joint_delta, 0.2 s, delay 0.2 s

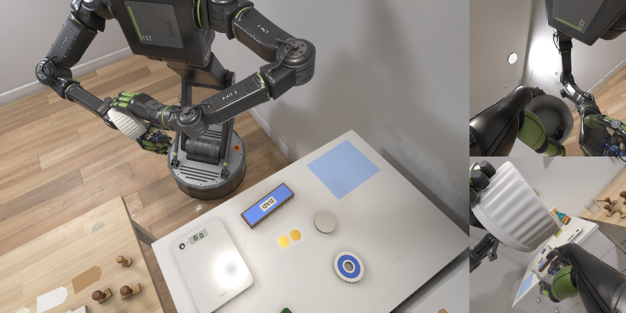R joints 49 37 -89 107 -124 -13 -94, 368 91 141, -34 94 1, 94 34 -1, 36, tips 15 27 123, 21 94 127, 5 62 125, -12 75 121, -27 97 106. L joints 93 53 -105 107 -3 43 60, 407 36 247, 14 -72 -68, 40 67 -63, 96, tips 15 9 123, 21 -112 120, 5 -110 125, -12 -107 121, -28 -103 103. Torso joints 439. Camera 791 466 799, -50 -17 -85, -25 97 -5

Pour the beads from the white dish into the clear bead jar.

R500500500500500501500485t499513497i500499500m500494498r500501500l501499501 L364545593525541518281494t495468501i500526506m500520502r501512503
